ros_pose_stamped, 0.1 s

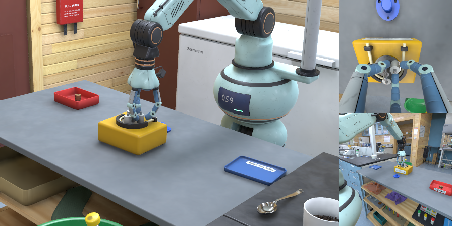R 626 25 98, 3 -2 -100, 44 90 -1, 26, tips 0 -22 146, 17 10 146, -19 10 146. Base. Camera 1761 1098 680, -72 -61 -35, -66 75 5
pose: {position: {x: 0.6264, y: 0.0253, z: 0.0976}, orientation: {x: 0.225, y: 0.974, z: -0.008, w: 0.015}}
gripper: {position: 0.0260}
thumb: {thumb_x: 0.0000, thumb_y: -0.0217, thumb_z: 0.1464}
index: {index_x: 0.0166, index_y: 0.0103, index_z: 0.1456}
middle: {middle_x: -0.0190, middle_y: 0.0105, middle_z: 0.1460}
base: {forward: 0.0000, left: 0.0000, turn_left: 0.000}

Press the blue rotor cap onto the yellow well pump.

gripper: {position: 0.0324}
thumb: {thumb_x: 0.0000, thumb_y: -0.0244, thumb_z: 0.1464}
index: {index_x: 0.0209, index_y: 0.0118, index_z: 0.1457}
middle: {middle_x: -0.0206, middle_y: 0.0116, middle_z: 0.1460}
base: {forward: 0.0000, left: 0.0001, turn_left: 0.000}
